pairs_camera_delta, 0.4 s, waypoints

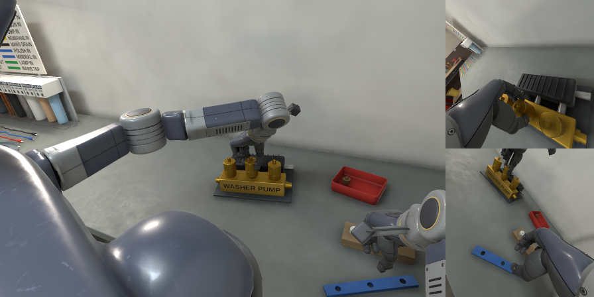R 300 210 561, 11 85 51, 0 -51 86, 27, tips 15 26 124, 24 68 126, 6 68 125, -10 40 67, -21 39 60. L 86 43 860, 11 85 51, 57 37 -74, 31, tips 16 -24 124, 24 -69 125, 6 -70 125, -10 -43 56, -22 -42 51. Base. Camera 594, -11 -85 -51

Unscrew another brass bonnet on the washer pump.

R: position x=-1 y=-1 z=+0 grip=-1 thumb thumb_x=+0 thumb_y=+0 thumb_z=+0 index index_x=+0 index_y=+1 index_z=+0 middle middle_x=+0 middle_y=+0 middle_z=+0 ring ring_x=+0 ring_y=+0 ring_z=+0 little little_x=+0 little_y=+0 little_z=-1 | L: position x=-1 y=+1 z=-1 rotation rx=+2.2 ry=+17.0 rz=+10.2 grip=+7 thumb thumb_x=+0 thumb_y=+4 thumb_z=+0 index index_x=+0 index_y=-4 index_z=+0 middle middle_x=+0 middle_y=-4 middle_z=+0 ring ring_x=+0 ring_y=+0 ring_z=+0 little little_x=+1 little_y=+2 little_z=+2 | base forward=+0 left=+0 turn_left=+0.0
